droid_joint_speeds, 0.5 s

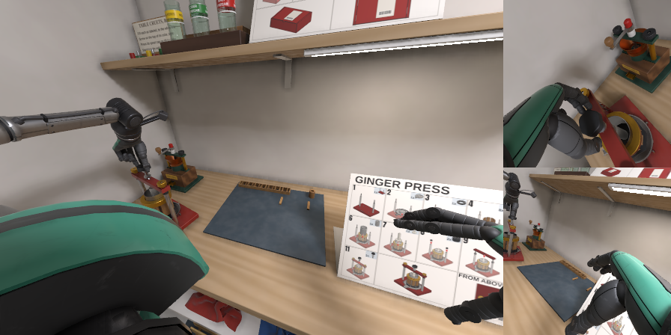R joints 66 65 -61 131 106 -29 -3, 374 0 272, -4 64 -77, 49 68 54, 96, tips 15 -12 123, 21 106 124, 4 106 125, -13 107 122, -28 104 102. L joints 62 132 -64 103 75 -75 77, 179 727 262, 0 0 -100, 10 -99 0, 49, tips 15 -15 124, 23 -78 125, 6 -79 125, -10 -40 66, -22 -39 59. Torso joints 294. Base. Head 46 26. Camera 98 66 526, 59 64 -48, 71 -70 -5

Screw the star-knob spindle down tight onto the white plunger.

[0.00, 0.01, 0.00, 0.01, 0.01, 0.00, 0.00, 0.00, 0.000, 0.000, 0.000, 0.000, 0.000, 0.000, 0.000, 0.000, 0.000, 0.000, 0.000, 0.000, 0.000, 0.000, 0.000, -0.18, -0.19, 0.17, -0.16, -0.01, -0.45, 0.58, 0.74, 0.003, -0.029, -0.006, -0.002, 0.014, -0.002, 0.000, 0.015, -0.004, 0.000, -0.002, -0.004, 0.002, 0.000, -0.004, 0.000, 0.000, 0.000, 0.000, 0.00, 0.00]
